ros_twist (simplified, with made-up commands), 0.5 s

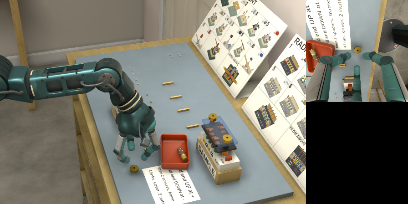R 403 -305 909, -2 4 -100, -54 84 4, 35, tips 0 -26 153, 22 13 152, -23 13 152. Base. Camera -174 -954 1737, 56 57 -61, 72 -69 2

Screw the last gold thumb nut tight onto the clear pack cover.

twist: {linear: {x: -0.014, y: -0.014, z: -0.021}, angular: {x: -0.05, y: -0.02, z: 0.06}}
gripper: {position: 0.035}
thumb: {thumb_x: 0.000, thumb_y: 0.000, thumb_z: 0.000}
index: {index_x: 0.000, index_y: 0.000, index_z: 0.000}
middle: {middle_x: 0.000, middle_y: 0.000, middle_z: 0.000}
cmd_vel: {linear: {x: 0.000, y: 0.000}, angular: {z: 0.000}}
